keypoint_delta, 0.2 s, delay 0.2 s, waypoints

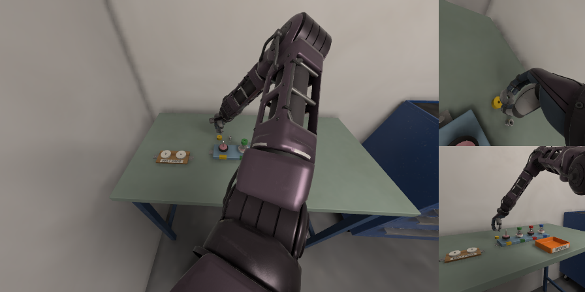R 0 455 547, 0 100 0, -36 0 93, 28, tips 12 19 104, 20 61 106, 5 60 105, -8 34 51, -18 34 46. Base. Head -61 46. Camera 1370, 0 72 69, 100 0 0

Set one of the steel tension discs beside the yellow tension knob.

R499516503495500516505499488t500504499i500497500m500498500r500500500l500500500 B500500500
